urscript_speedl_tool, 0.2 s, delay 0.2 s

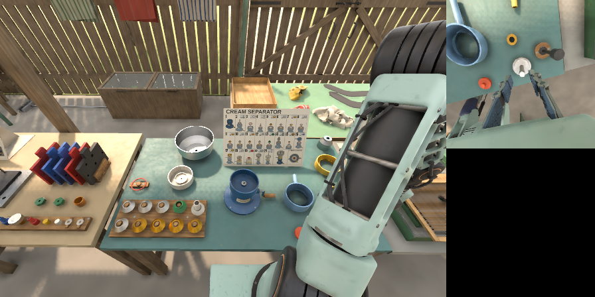R 485 640 286, -1 100 -1, 100 1 -3, 44. Base. Camera 766, 0 73 69, 100 0 0

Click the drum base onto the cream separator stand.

speedl(in_tool([-0.012, 0.008, 0.046, 0.00, 0.00, 0.00]), a=5)
rq_move(173)
set_base([0.000, 0.000, 0.00])
